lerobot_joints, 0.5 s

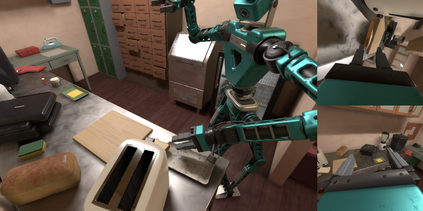R joints 43 63 10 128 -109 67 7, 447 -293 489, 93 36 -7, 37 -89 26, 94. L joints 50 87 -91 119 -47 -21 33, 453 333 67, 87 -28 -40, 38 -13 91, 36. Torso joints 226. Camera 541 773 589, -4 -80 -59, -99 10 -6
{"right_j1.pos": 42.8, "right_j2.pos": 62.7, "right_j3.pos": 10.3, "right_j4.pos": 128.4, "right_j5.pos": -108.6, "right_j6.pos": 67.3, "right_j7.pos": 7.0, "right_grip.pos": 100, "left_j1.pos": 50.0, "left_j2.pos": 87.5, "left_j3.pos": -90.9, "left_j4.pos": 119.1, "left_j5.pos": -47.3, "left_j6.pos": -21.1, "left_j7.pos": 33.3, "left_grip.pos": 38, "t1.pos": 226.1}

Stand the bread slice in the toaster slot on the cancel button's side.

{"right_j1.pos": 42.8, "right_j2.pos": 62.7, "right_j3.pos": 10.3, "right_j4.pos": 128.4, "right_j5.pos": -108.6, "right_j6.pos": 67.3, "right_j7.pos": 7.0, "right_grip.pos": 100, "left_j1.pos": 50.8, "left_j2.pos": 82.8, "left_j3.pos": -90.6, "left_j4.pos": 113.7, "left_j5.pos": -45.8, "left_j6.pos": -19.0, "left_j7.pos": 27.4, "left_grip.pos": 38, "t1.pos": 226.1}
